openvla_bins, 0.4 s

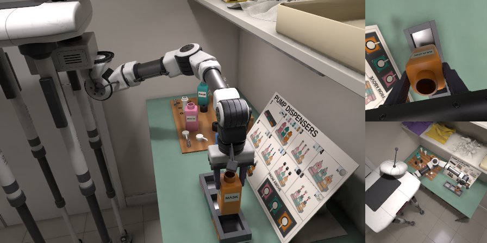R 130 170 754, 6 85 52, -99 11 -6, 57. Base. Camera 703, -6 -85 -52

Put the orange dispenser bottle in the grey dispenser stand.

129 147 120 127 122 124 111 128 128 128
